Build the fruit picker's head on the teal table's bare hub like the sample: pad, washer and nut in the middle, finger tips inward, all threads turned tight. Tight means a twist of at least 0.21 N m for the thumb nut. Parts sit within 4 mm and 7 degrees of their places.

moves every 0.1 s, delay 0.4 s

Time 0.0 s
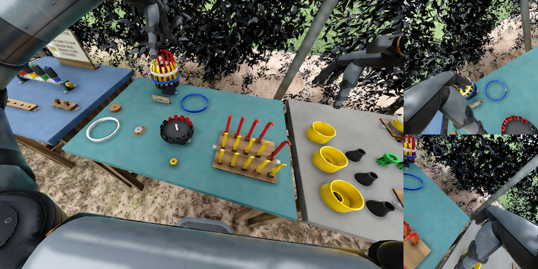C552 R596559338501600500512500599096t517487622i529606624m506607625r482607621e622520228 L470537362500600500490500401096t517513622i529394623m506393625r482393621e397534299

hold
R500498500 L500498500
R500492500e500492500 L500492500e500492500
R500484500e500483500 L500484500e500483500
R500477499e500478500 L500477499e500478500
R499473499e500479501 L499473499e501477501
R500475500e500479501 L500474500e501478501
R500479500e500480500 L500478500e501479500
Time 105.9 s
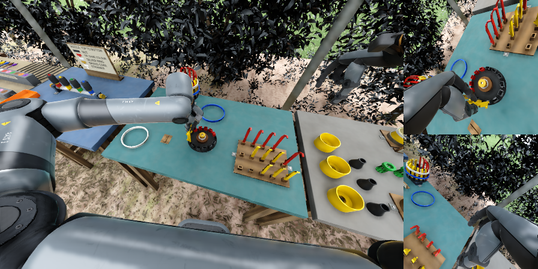C552 R596559338501600500512500599043t517504623i527583625m506544575r487540567e622520228 L487609346468594488442470424000t517465624i524445625m506455563r486457557e402557304

R499498500t500508500i500495500 L467488509502500494500m500500505r500500504
R499494499500499500500 L449504509502500492500r500500503
R498492497500495500500t501508498i499487496m500500498r500500498 L439515508503500490500r500500502
R498496493499488499500t500501500i500499500m500500499r500500499 L436520508503500490500m500500501
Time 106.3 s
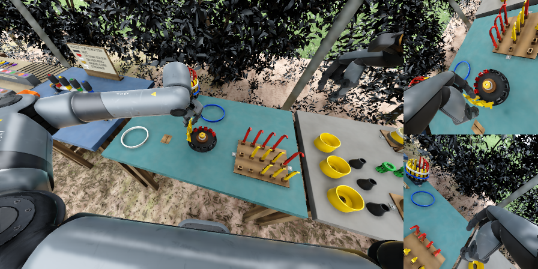C552 R596559338501600500512500599022t517518624i525568625m506544575r487540567e622520228 L486602348470595489441472424009t517472624i525436625m506457570r487460563e401555304

R498505488497478498500t500502500i500498500 L436520508504500491500e475471449
R499520483496467497500t500513497i499490497m500500498r500500499 L437520509504499491500
R498533479496458497500t499501500i500503500m500500501r500500501 L440519509503499491500
R497540476496453496500 L449516508503500492500
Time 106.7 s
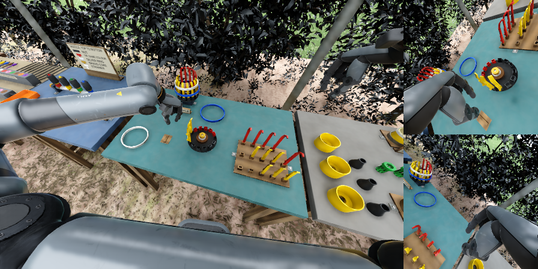C552 R596557337501600500506500600009t518527623i525560623m506544574r487540566e622519227 L465604352482598493438483423010t517473624i525435625m506456574r487460566e386550288

R496540475497451494500 L461512506503500494500
R496541474498450493500 L476508504501500496500
R496542473499450493500 L489504502
R497541473500451493500 L498501500500500500500
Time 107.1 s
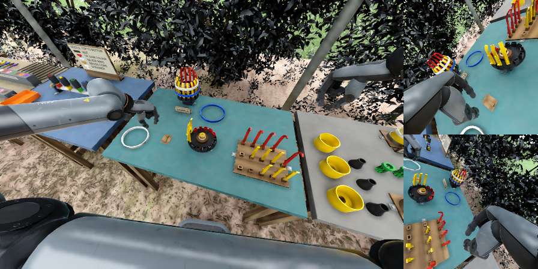C552 R595567329506600496456506590003t517532622i525558623m506544574r487540566e620517223 L439613356495600498437495423010t517473624i525435625m506456575r487460566e378538269

R497541472501450493500 L500500500
R497541471502450493500
R497541472503451494500
R497539473504453495500
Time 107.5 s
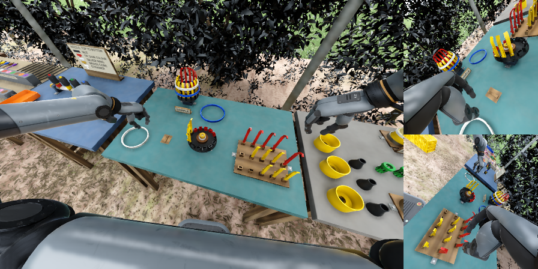C552 R593585318518598503409515538011t516527623i525565624m506544575r487540567e622519224 L430615357500600500436500423010t517473624i525435625m506456575r487460566e378535265

R498536476505457496500
R499528482504466498500
R499522488503476499500
R500518496502487499500
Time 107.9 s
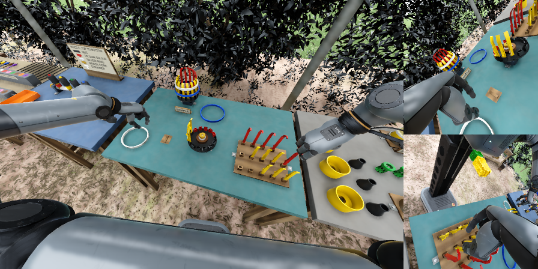C552 R592602307519596520408525468011t516527623i525565624m506544575r487540567e623522227 L430615357500600500437500423010t517473624i525435625m506456575r487460566e378535265

R501515501500495499500
R501508502
hold
hold
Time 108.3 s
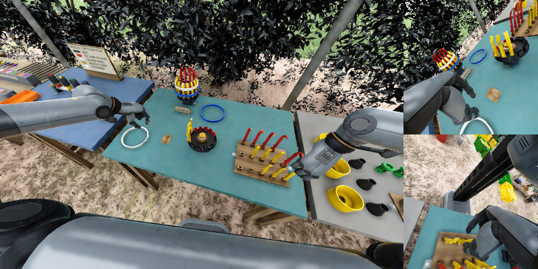C552 R591614300510594532432530433011t516527623i525565624m506544575r487540567e624523228 L430615357500600500437500423010t517473624i525435625m506456575r487460566e378535265

hold
hold
hold
R504507501
